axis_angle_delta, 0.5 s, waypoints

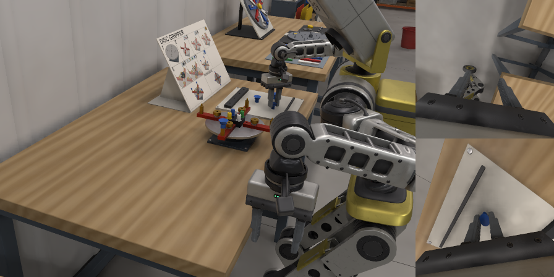R 343 -403 31, 0 0 -100, 70 71 0, 19. L 107 548 162, 0 -1 -100, 100 1 0, 61. Base. Camera 12 1158 662, 32 -83 -45, -92 -38 5

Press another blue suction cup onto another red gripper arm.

right position: 0.8 1.4 3.4; rotation: 0.26 -0.28 -0.92 0.3; gripper: 0.0
left position: 0.0 0.0 0.0; rotation: 0.84 0.04 -0.55 0.8
base: 0.0 0.0 0.0
